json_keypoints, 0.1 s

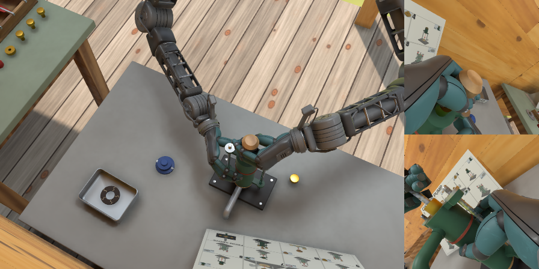R 564 79 133, 13 98 -13, 99 -13 2, 51, tips 15 15 124, 21 81 126, 4 81 126, -13 80 121. L 562 53 254, -15 -93 -33, -99 13 8, 0, tips 14 -49 120, 23 -48 123, 5 -38 118, -10 -43 56. Base. Camera 984 139 1174, -41 -17 -90, -34 94 -3
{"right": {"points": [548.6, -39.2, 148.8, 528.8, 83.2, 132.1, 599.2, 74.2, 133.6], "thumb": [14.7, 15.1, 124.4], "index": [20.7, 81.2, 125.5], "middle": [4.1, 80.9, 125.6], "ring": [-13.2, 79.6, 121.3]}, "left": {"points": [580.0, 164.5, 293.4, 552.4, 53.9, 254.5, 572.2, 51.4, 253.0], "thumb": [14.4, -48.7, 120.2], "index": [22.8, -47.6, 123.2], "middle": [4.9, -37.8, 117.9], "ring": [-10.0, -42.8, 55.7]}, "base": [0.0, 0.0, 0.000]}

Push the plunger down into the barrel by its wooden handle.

{"right": {"points": [548.7, -39.1, 148.9, 527.7, 83.4, 132.1, 600.5, 74.2, 133.9], "thumb": [14.6, 12.4, 124.5], "index": [21.3, 84.2, 125.6], "middle": [4.1, 83.9, 125.6], "ring": [-13.2, 82.5, 121.3]}, "left": {"points": [580.5, 164.6, 294.4, 553.0, 54.2, 255.0, 572.8, 51.6, 253.6], "thumb": [13.9, -45.1, 119.7], "index": [23.8, -50.2, 123.3], "middle": [4.4, -40.8, 118.4], "ring": [-10.0, -42.5, 55.9]}, "base": [0.0, 0.1, 0.000]}
